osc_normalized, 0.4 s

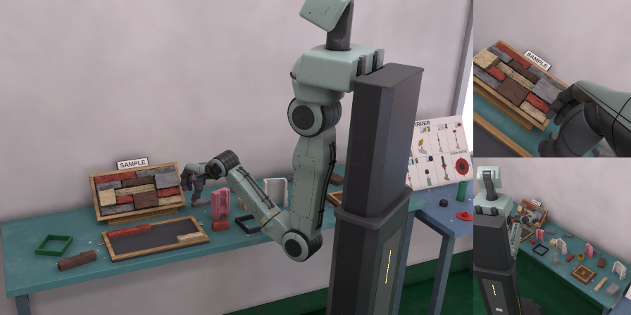R 569 -48 919, 31 -5 -95, 86 -40 31, 39, tips 19 27 149, 30 85 149, 8 85 150, -14 49 79. Base. Camera -587 1273 1802, 54 -74 -39, -80 -59 2

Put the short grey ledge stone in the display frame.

[0.152, -0.537, 0.050, -0.149, -0.116, 0.122, 0.31, 0.000, 0.000, 0.000, 0.000, 0.001, 0.006, 0.000, 0.000, 0.000, 0.000, 0.000, 0.000, 0.000, 0.000, 0.000]
